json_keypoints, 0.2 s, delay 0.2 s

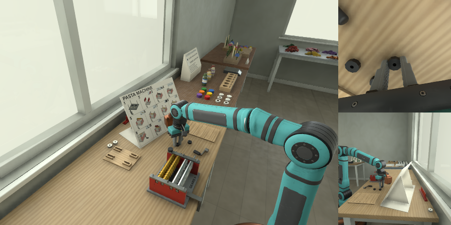R 638 -223 16, 0 0 -100, 59 81 0, 23. Base. Camera 358 576 740, 34 -78 -53, -90 -43 6
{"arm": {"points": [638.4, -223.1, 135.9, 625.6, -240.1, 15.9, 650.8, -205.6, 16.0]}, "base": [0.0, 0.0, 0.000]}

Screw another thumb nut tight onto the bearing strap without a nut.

{"arm": {"points": [650.0, -189.7, 176.0, 645.9, -199.0, 56.1, 654.0, -180.6, 56.0]}}
